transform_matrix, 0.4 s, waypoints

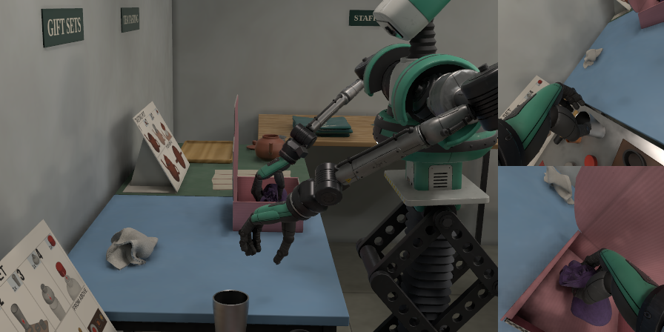R 370 -326 73, -2 -1 -100, 100 9 -2, 23, tips 15 27 125, 21 64 125, 4 65 125, -13 60 122, -28 62 109. L 384 326 159, 16 -11 -98, -81 55 -20, 37, tips 15 -21 124, 21 -73 125, 4 -73 125, -13 -74 122, -27 -75 109. Base. Camera 408 1597 644, 1 -97 -23, -100 -2 2
right matrix: -0.092 0.996 -0.021 0.370 0.996 0.092 -0.006 -0.326 -0.004 -0.021 -1.000 0.073; gripper: 0.023; thumb: 0.015 0.027 0.125; index: 0.021 0.064 0.125; middle: 0.004 0.065 0.125; ring: -0.013 0.060 0.122; little: -0.028 0.062 0.109
left matrix: -0.566 -0.808 0.162 0.384 -0.824 0.555 -0.114 0.326 0.002 -0.198 -0.980 0.159; gripper: 0.037; thumb: 0.015 -0.021 0.124; index: 0.021 -0.073 0.125; middle: 0.004 -0.073 0.125; ring: -0.013 -0.074 0.122; little: -0.027 -0.075 0.109
base: 0.000 0.000 0.000

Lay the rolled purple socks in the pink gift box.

right matrix: -0.089 0.988 -0.126 0.343 0.996 0.088 -0.015 -0.327 -0.004 -0.127 -0.992 0.036; gripper: 0.020; thumb: 0.015 0.030 0.124; index: 0.021 0.063 0.125; middle: 0.004 0.064 0.124; ring: -0.013 0.059 0.122
left matrix: -0.566 -0.808 0.162 0.384 -0.824 0.555 -0.114 0.327 0.002 -0.198 -0.980 0.159; thumb: 0.015 -0.022 0.124; little: -0.028 -0.076 0.109
